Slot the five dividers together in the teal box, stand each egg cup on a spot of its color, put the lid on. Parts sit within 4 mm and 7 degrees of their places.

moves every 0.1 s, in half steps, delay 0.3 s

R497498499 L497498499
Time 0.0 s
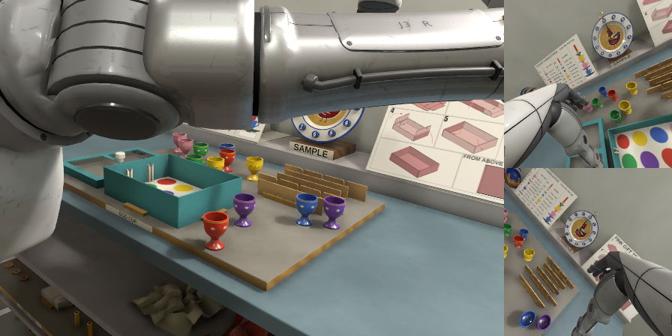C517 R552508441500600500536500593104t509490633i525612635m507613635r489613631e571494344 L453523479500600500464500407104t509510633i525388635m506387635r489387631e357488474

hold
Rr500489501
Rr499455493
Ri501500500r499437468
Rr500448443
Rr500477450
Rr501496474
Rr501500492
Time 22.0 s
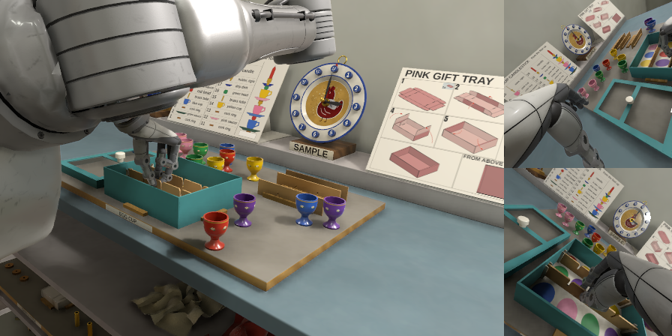C517 R456570453502600506559494581000t517543634i526558635m506557635r489547560e520491421 L395540522500600500407500463104t509510633i525388635m506387635r489387631e307496455

Rt498514495
Rt498514495
Rt498510496i499496498m500495497
R501500497t499504499i500499499m500498499
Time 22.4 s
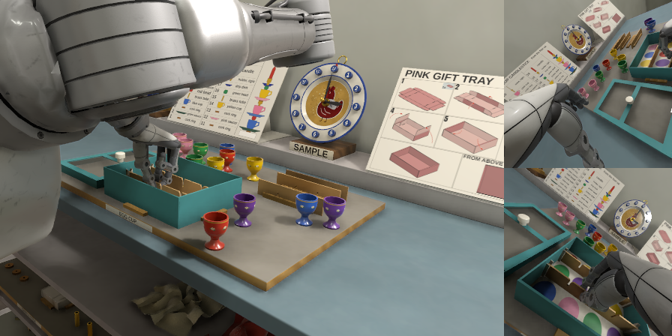C517 R456572453502600506559494581000t517543634i526558635m507557635r489547560e520492422 L395540522500600500407500463104t509510633i525388635m506387635r489387631e307496455

R501498497t500499500i500501500m500501500
hold
Rt500499500i500501500m500501500
Ri500501500m500501500
R501496497t500497500i500503500m500503500
R501484497t499495500i500505500m500506500r500499503
R501466497r500497506
R501442497t500498500r500497507
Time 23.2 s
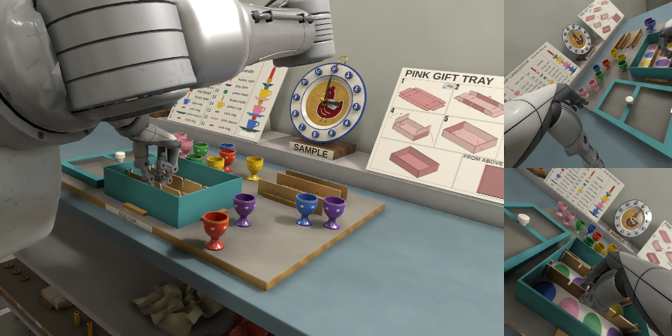C517 R456571453502600506559494581002t517541634i526559635m507559635r489547560e520492422 L395540522500600499407500463104t509510633i525388635m506387635r489387631e307496455

R505426497r500498507
R531430501498500501500
R561446502i499500500r500500503
R587472506498502501500
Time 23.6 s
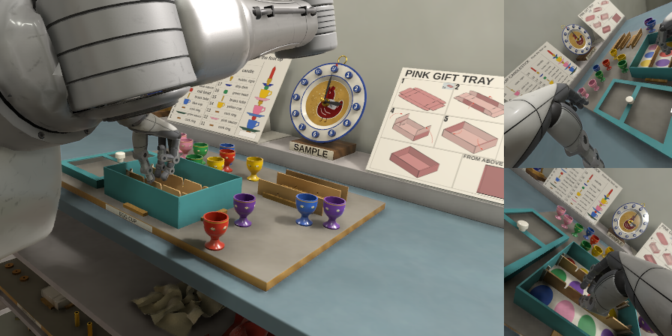C517 R456565453502600506559494581012t516536634i526564635m507565635r489544566e521488421 L395540522500600499407500463104t509510633i525388635m506387635r489387631e307496455

R598496507498502501500r500500501
R601508508498502501500
R601510508498502501500
R601510508498502501500
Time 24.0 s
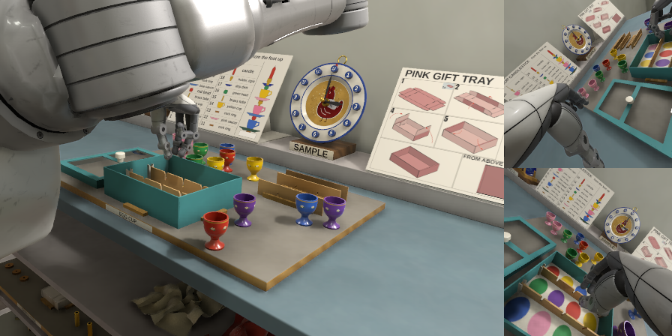C517 R467553454502600505559495581012t516537634i525565635m507565635r489543571e532479411 L395540522500600500407500463104t509510633i525388635m506387635r489387631e307496455

R603508507498502501500
R603508507498502501500
R603508507498502501500
R603510507
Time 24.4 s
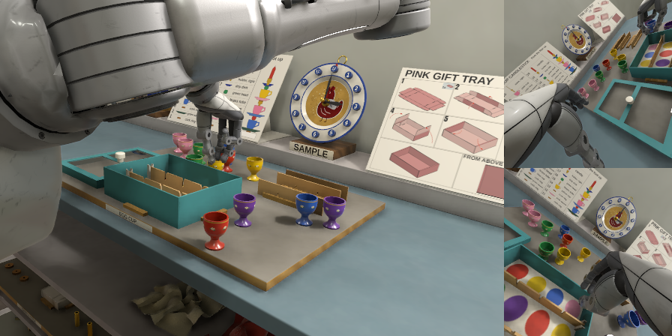C517 R489556456501600503560497580012t516537634i525565635m507565635r489543571e548480396 L395540522500600500407500463104t509510633i525388635m506387635r489387631e307496455

R598510507498502501500
R587516506
R571524504
R543526502
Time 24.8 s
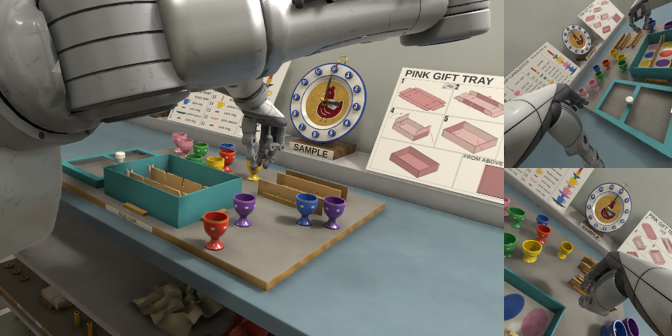C517 R512558458500600501561499579012t516537634i525565635m507565635r489543571e558481381 L396540522500600500407500463104t509510633i525388635m506387635r489387631e307496455

R515522499500500500500
R504514498
R499506498
hold
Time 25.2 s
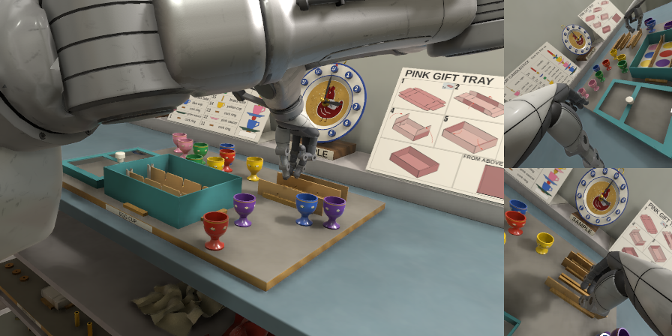C517 R527563459500600500561500579012t516537634i525565635m507565635r489543571e562484373 L396540522500600500407500463104t509510633i525388635m506387635r489387631e307496455

hold
hold
hold
hold
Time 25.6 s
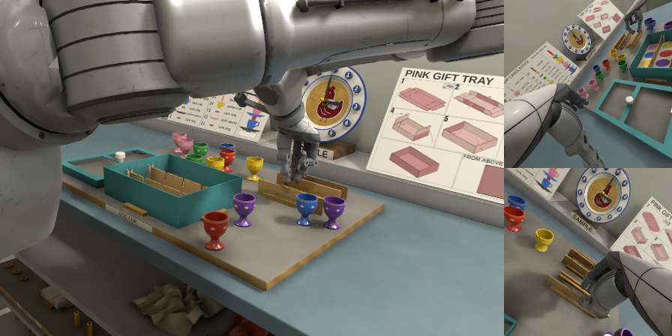C517 R527565459500600500562501579012t516537634i525565635m507565635r489543571e563485373 L396540522500600500407500463104t509510633i525388635m506387635r489387631e307496455

R497498499
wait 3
R499512498
R500526500502502499500
R500530500
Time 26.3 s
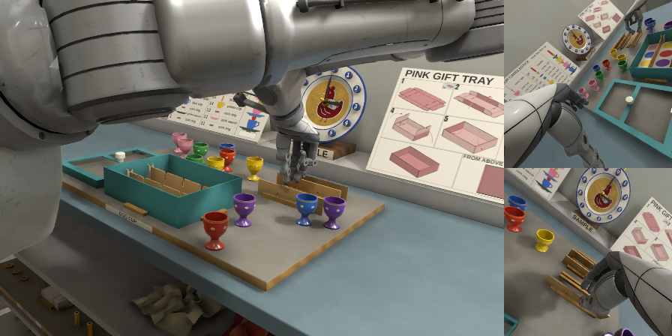C517 R527565459500600500562501579012t516537634i525565635m507565635r489543571e562485374 L396540522500600500407500463104t509510633i525388635m506387635r489387631e307496455

R499526498t500501500i500499500m500498500
R501516497t501504500i500495500m500495500
R500508496m500495500
R500504496t501504500i500495500m500494500
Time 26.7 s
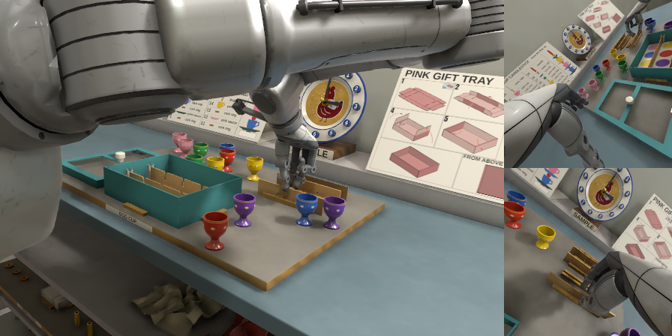C517 R527569460500600500562500578012t516537634i525565635m507565635r489543571e562488375 L396540522500600500407500463104t509510633i525388635m506387635r489387631e307496455

Rt501504500i500495500m500494500
Ri500495500
Rt500502499i500499499m500498498
Rt501508497i499497498m499496497r500500498
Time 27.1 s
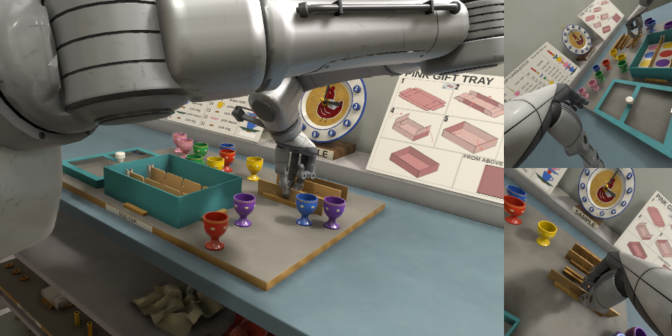C517 R527572460500600500562500578002t517541634i525560635m507559636r489543571e562489375 L396540522500600500407500463104t509510633i525388635m506387635r489387631e307496455

Rt501515494i498495497m499494496r500500497
Rt501515494i498494497m499493496r500500497
R499494498t501514495r500500497
R499480498t501513495m499492496r500500497
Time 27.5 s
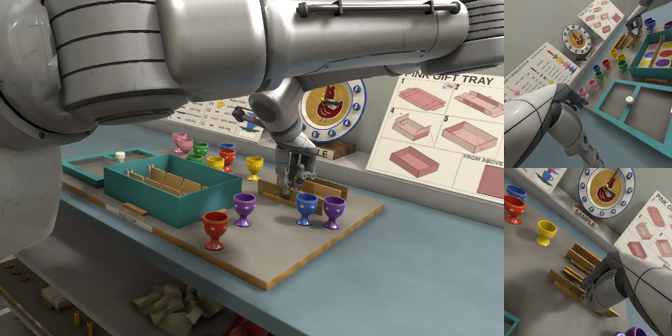C517 R527572460500600500562500578000t517541634i526557635m507557636r489543571e562489375 L396540522500600500407500463104t509510633i525388635m506387635r489387631e307496455

R499464498t501513496i499493498r500500497
R501440497t501513495r500501497
R499422498500502500500t500513495m500493497r500501497
R485416501500508500500t500513495r500501497
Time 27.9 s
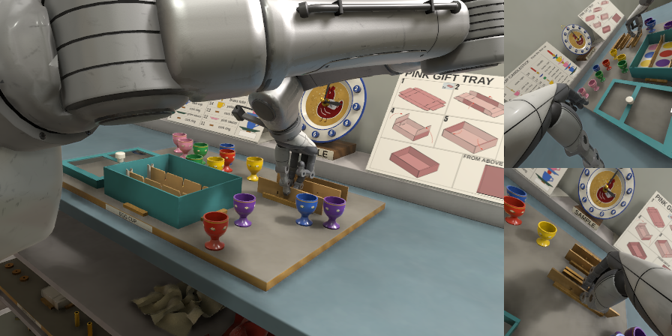C517 R527571460500600500562500578000t517543633i525557635m506557635r489543566e562489375 L396540522500600500407500463104t509510633i525388635m506387635r489387631e307496455

R470422501499516498500t500513495e481460525
R453450502499526498500t500513495r500501498e467470553
R439480502499534498500t500513495
R435498504498538496500t500513495r500502499
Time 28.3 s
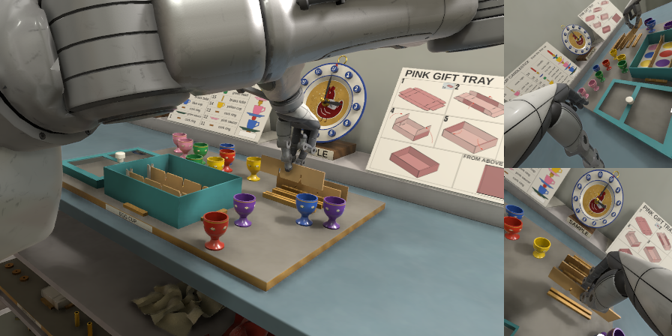C517 R526556460500600501564499577000t517543634i525558635m506556635r489545563e562482373 L396540522500600500407500463104t509510633i525388635m506387635r489387631e307496455

R434500505498540496500t500513495
R433502503498540496500t500513495
R432500501498538496500t500513495m500494497
R432500501499538498500t500513495e427490576
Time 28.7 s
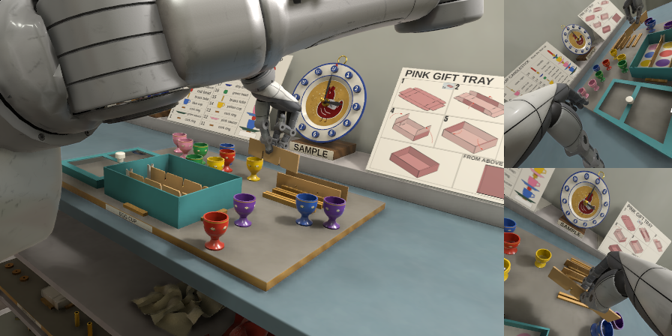C517 R516549460501600500578499563000t517543634i525557635m506556635r489546561e554477386 L395540522500600500407500463104t509510633i525388635m506387635r489387631e307496455

R435500502499538498500t500513495e418472570
R435498504498536496500t500513495e413466563
R435498504496538497500t500513495e410472558
R437498503497538499500t500513495e410472549
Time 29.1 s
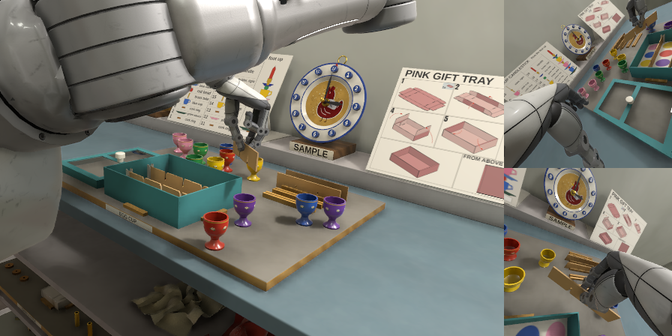C517 R501550461503600499593498537000t517543633i525557635m507556635r489547560e540477404 L396540522500600500407500463104t509510633i525388635m506387635r489387631e307496455

R436500501499538498500t500513495e409474542
R436498501499536498500t500513495e410478538
R435498504497536499500t500513495e410484534
R437498503497538499500t499513495e410488529
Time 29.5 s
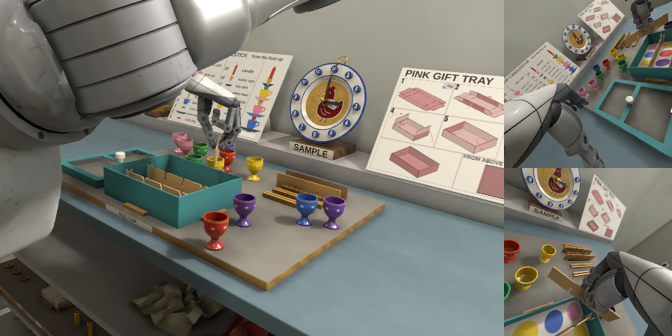C517 R487550462505600496599496509000t517543633i525557635m507556635r489547560e521470416 L395541522500600500407500463104t509510633i525388635m506387635r489387631e307496455

R436500501497538499500t499513495e412492524
R437498503498538501500t499513495e419500520
R439498502498536501500t499513495e427510519
R444498502498534501500t499513495e432512516
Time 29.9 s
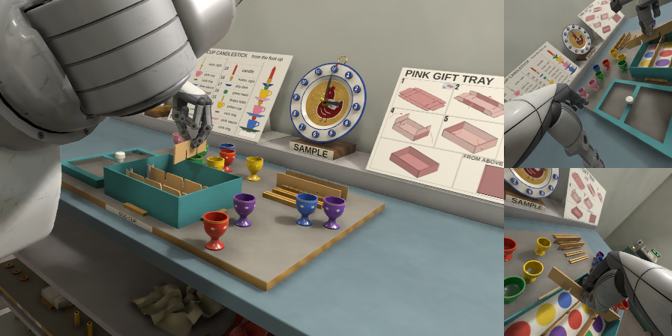C517 R471550464505600493597493477000t517543633i525557635m507556635r489547560e502465423 L395540522500600500407500463104t509510633i525388635m506387635r489387631e307496455

R450502501498530501500t499513495
R467512500498520501500t499513495
R486520498500510500500t499513495
R496516497t499513495
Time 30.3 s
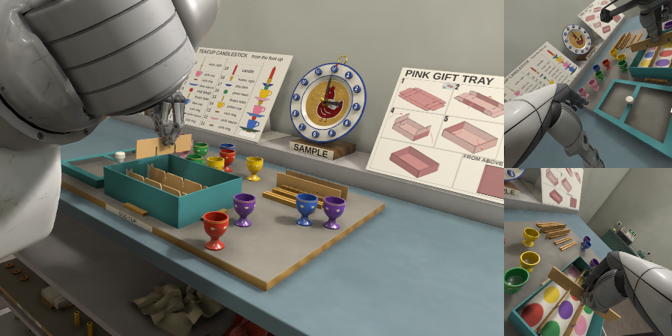C517 R458550465504599490587492452000t517543633i525557635m507556635r489547560e485465426 L395540522500600500407500463104t509510633i525388635m506387635r489387631e307496455

Rt499513495
R500500496t499513495
Rt499513495
Rt499513495
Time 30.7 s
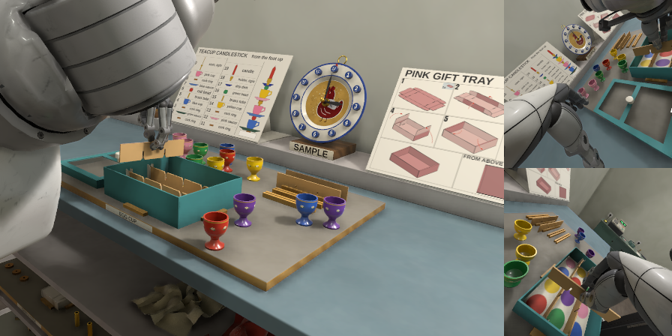C517 R453553465503599489582492443000t517543633i525557635m507556635r489547560e481469428 L396541522500600499407500463104t509510633i525388635m506387635r489387631e307496455

Rt499513495
Rt499513495
Rt499513495
R503498496t499513495
Rt499513495
R503498496t499513495
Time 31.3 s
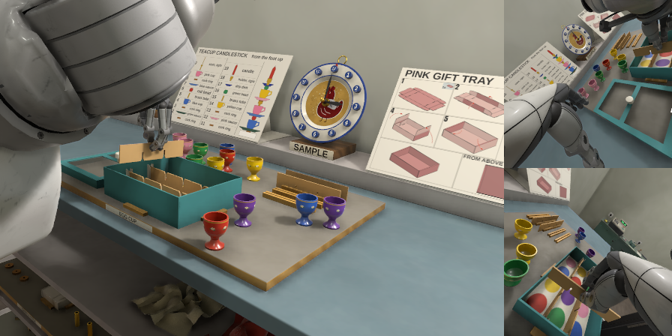C517 R452553465503599490582492443000t517543633i525557635m507556635r489547560e481469428 L395540522500600500407500463104t509510633i525388635m506387635r489387631e307496455

Rt499513495
Rt499513495
Rt499513495
R503500496t499513495
R505506496t499513495
R505510497503502501500t499513495
R504514498501502502500t499513496
R502514499t498513496
R502510499t498513495
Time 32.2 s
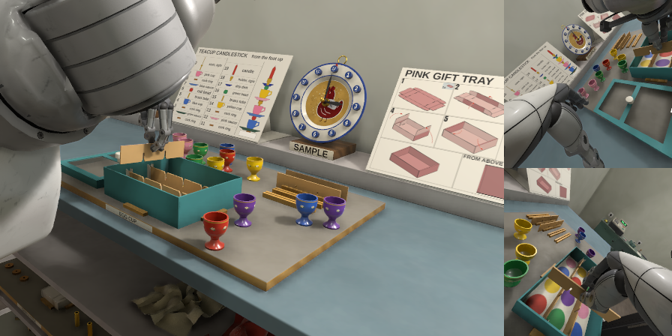C517 R453554465503599490582492443000t517543633i525557635m507556635r489547560e482470428 L395540522500600500407500463104t509510633i525388635m506387635r489387631e307496455

R502506499504500498500t498513495
R501504497506498495500t498513495
R499504494506498495500t498513495
R498504492506500495500t498513495
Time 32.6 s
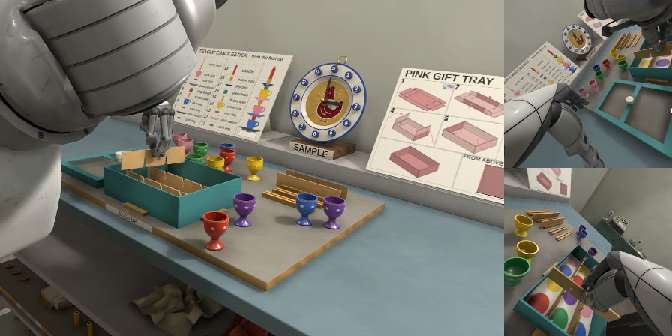C517 R453557465502599490582493443000t517543634i525557635m507556635r489547560e482472429 L395540522500600500407500463104t509510633i525388635m506387635r489387631e307496455

R499508494507500497500t498513495
R500514496504500498500t498513495
R500520496t498513495
R501524497t498513495
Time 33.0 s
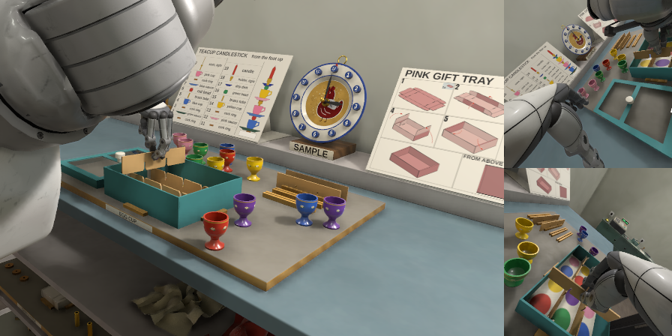C517 R453558465506600494582492443000t517543634i525557635m507556635r489547560e481471429 L395540522500600500407500463104t509510633i525388635m506387635r489387631e307496455

R501524497t498513495
R501520497t498513495
R501516497t498513495
R501514497t498513495
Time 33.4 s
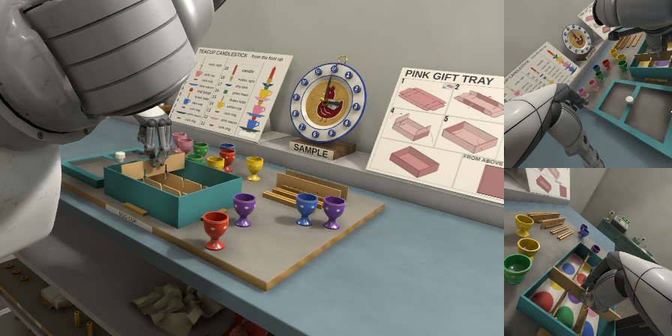C517 R453563465507600496582492443000t517543634i525557635m507556635r489547560e480473429 L395540522500600500407500463104t509510633i525388635m506387635r489387631e307496455

R501514497t498513495
R501518497t498513495
R500518496t498513495
R501516497t498513495
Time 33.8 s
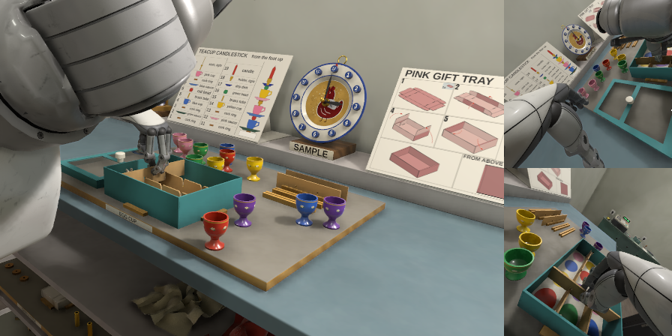C517 R453567465506600496582492443000t517543634i525557635m507556635r489547560e480476430 L395540522500600500407500463104t509510633i525388635m506387635r489387631e307496455

R501512497t498513495
R501508497t498513495
R501504497t498512496
Rt498512496
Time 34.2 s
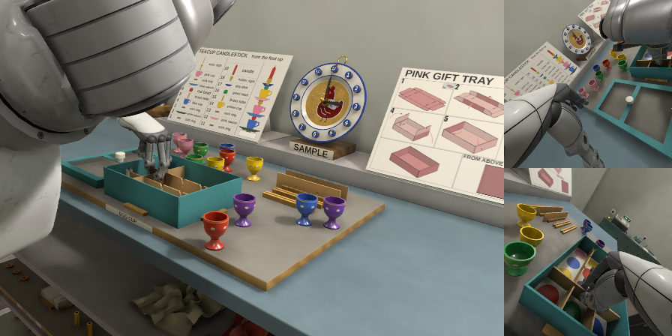C517 R453571465507600495582492443000t517543633i525557635m507556635r489547560e480479431 L395540522500600500407500463104t509510633i525388635m506387635r489387631e307496455

Rt498512496
Rt498513495
Rt498513495
Rt499506498i499497499m499497499
R501502497t500499500i500499500m500499500
Ri500501500m500501500
hold
Rt500499500i500501500m500501500
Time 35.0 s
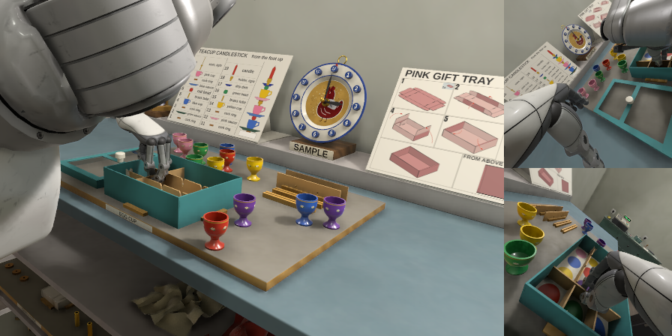C517 R453572465507600496582492443000t517543633i525557635m507556635r489547560e479480431 L395540522500600500407500463104t509510633i525388635m506387635r489387631e307496455

Ri500502500m500501500
R503488496t499496500i500505500m500505500
R503472496i500504500m500504500
R501448497i500504500m500505500r500499503
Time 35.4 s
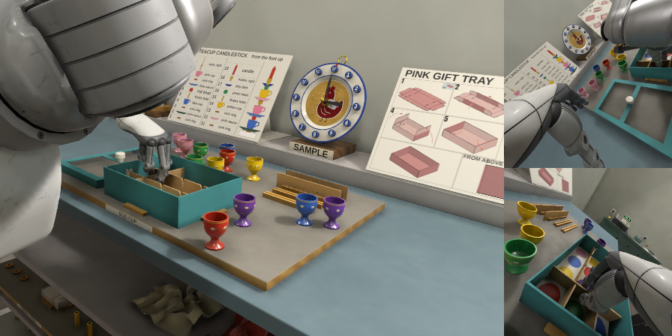C517 R453572465506600496582492443002t517540634i525559636m507558635r489547560e479480431 L395540522500600499407500463104t509510633i525388635m506387635r489387631e307496455

R501426497m500503500r500497506e499454487
R515422499500494500500r500497507
R540436501500480500500t500500501r500498507
R561460502501470502500
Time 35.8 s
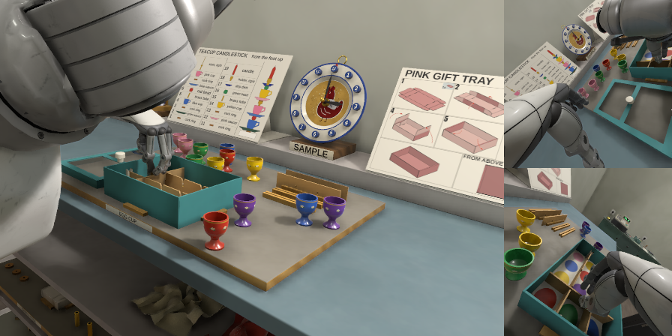C517 R453564465506600496582492443010t516537634i525564635m507563635r489546562e480476430 L396540522500600499407500463104t509510633i525388635m506387635r489387631e307496455

R571486504501466502500r500500503
R573500505501464502500
R573504505500462500500
R575504505500462500500
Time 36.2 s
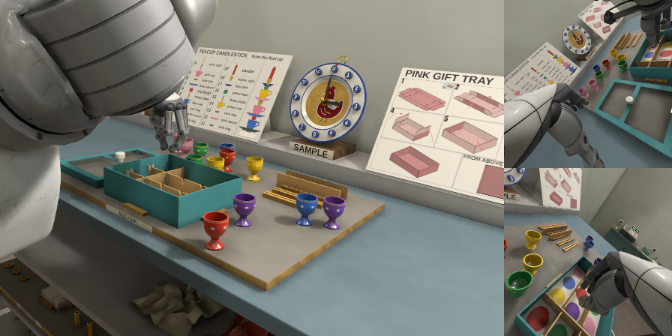C517 R462553466506600498590494457011t516537635i525565635m507564635r489543570e486464426 L395540522500600500407500463104t509510633i525388635m506387635r489387631e307496455

R575504505501464502500
R575504505501464502500
R575504505501462502500e552486474
R573504505501462502500
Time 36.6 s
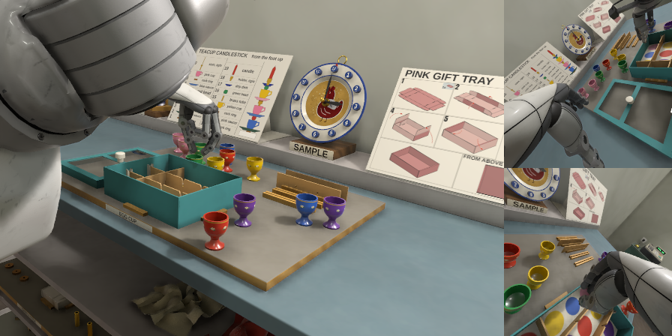C517 R476554467505600499598494480011t516537635i525565635m507564635r489543571e498459421 L395540522500600499407500463104t509510633i525388635m506387635r489387631e307496455

R573504505501464502500
R573506505501464502500
R576504506500462500500
R576504506500462500500
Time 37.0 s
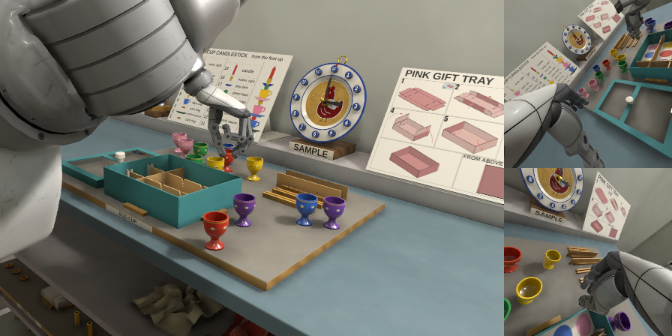C517 R494556469503600500599497512011t516537635i525565635m507564635r489543571e511455414 L395540522500600500407500463104t509510633i525388635m506387635r489387631e307496455

R573504505501464502500
R575504505501464502500
R575504505499464503500
R575504505499464503500e552512456
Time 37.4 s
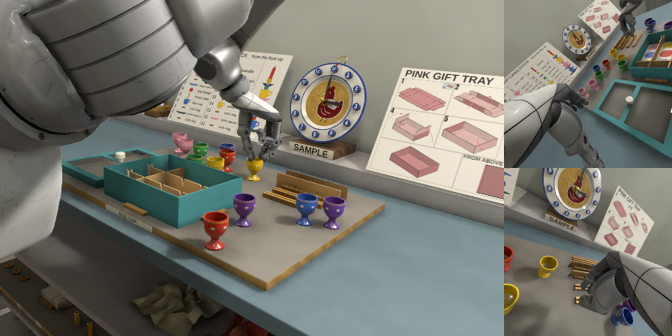C517 R510557471502600500592498539011t516537635i525565635m507564635r489543571e525455406 L396540522500600500407500463104t509510633i525388635m506387635r489387631e307496455

R574504507501464502500
R570508507501464502500
R563514503501468502500
R549520501500476500500
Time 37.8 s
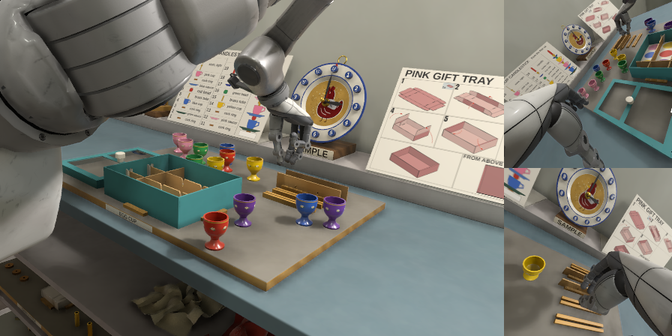C517 R525558473501600500580500560011t516537635i525565635m507564635r489543571e538456395 L396540522500600500407500463104t509510633i525388635m506387635r489387631e307496455

R524526500500488500500
R507522501
R500512500
hold
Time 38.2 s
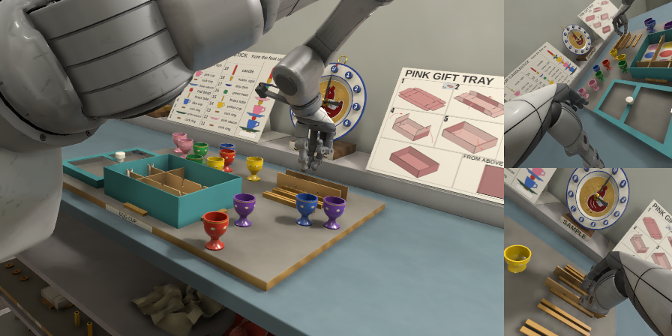C517 R539562474500600499562501578011t516537635i525565635m507564635r489543571e547461387 L396540522500600500407500463104t509510633i525388635m506387635r489387631e307496455

hold
hold
hold
hold
hold
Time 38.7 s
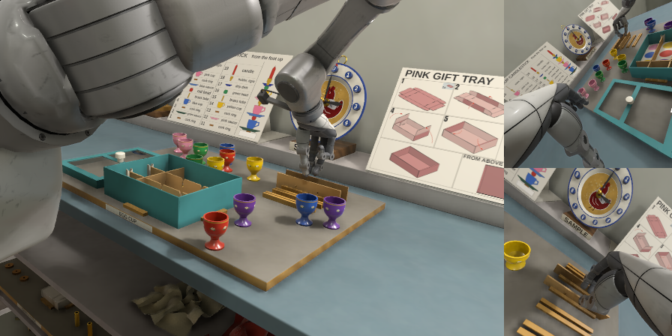C517 R539565474500600499562500578011t516537635i525565635m507564635r489543571e547463388 L396540522500600500407500463104t509510633i525388635m506387635r489387631e307496455

R499498498
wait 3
R500514496
R499528494501500502500
R500530496
R499524498t500503500i500498500m500498500
R499516498502500499500t501506500i500495500m500495500
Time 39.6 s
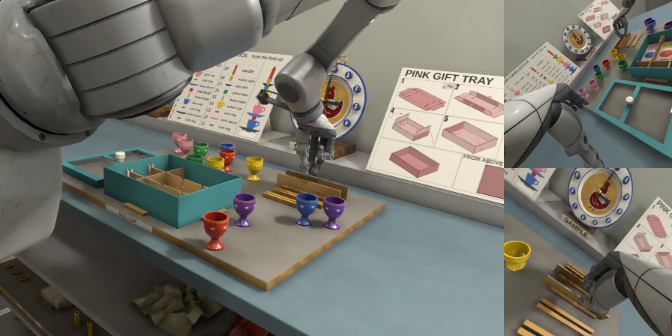C517 R539566474500600499562500578011t516537635i525565635m507564635r489543571e547463388 L396540522500600500407500463104t509510633i525388635m506387635r489387631e307496455

R501510497
Rt501506500i500495500m500495500
Rt501505500i500495500m500495500
Rt500502500i500497500m500499500
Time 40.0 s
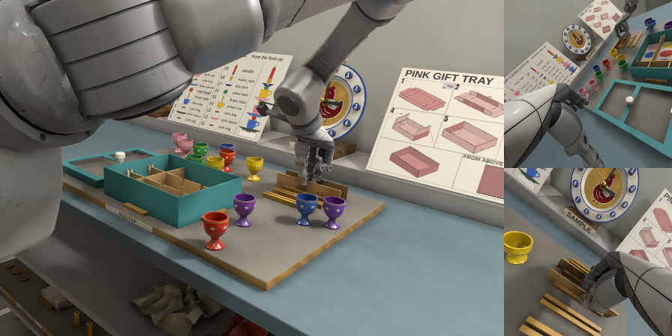C517 R539572474500600500562500578007t517539635i525563636m507562635r489543571e548467390 L396540522500600500407500463104t509510633i525388635m506387635r489387631e307496455

Rt501507497i499497498m499497498r500500499
Rt502514494i499495497m499495496r500500497
Rt502517493i498494497m499493496
Rt501516494r500500497
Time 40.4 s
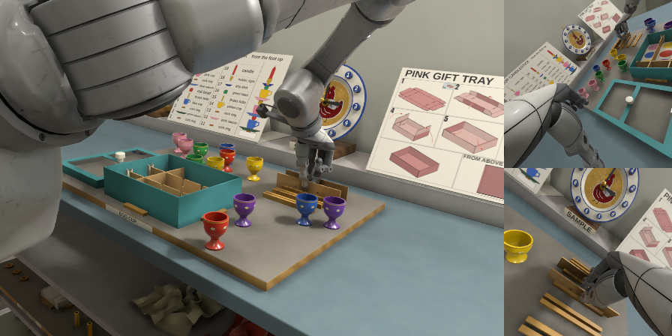C517 R539572474500600500562500578000t517542636i526558636m507558636r489543571e548467390 L396540522500600500407500463104t509510633i525388635m506387635r489387631e307496455

R498494496t501515494i498493497r500500497
R498480496t501515494r500500497
R499464498t501515495r500500497e496482495
R501442497t501515495r500501497e496470486
